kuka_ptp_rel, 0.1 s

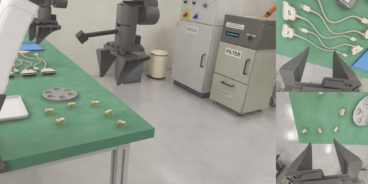R joints 0 25 75 80 88 -6, 400 -298 115, 0 4 -100, -11 99 4, 69. L joints 1 28 73 82 89 2, 398 292 110, -6 -1 -100, -3 100 -1, 75. Camera -5 -890 348, 61 71 -35, 77 -63 8

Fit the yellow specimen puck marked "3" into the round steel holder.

R: PTP_REL {A1 0.01, A2 -0.41, A3 1.45, A4 -0.94, A5 0.17, A6 -5.02}
R: GRIP(64.4)
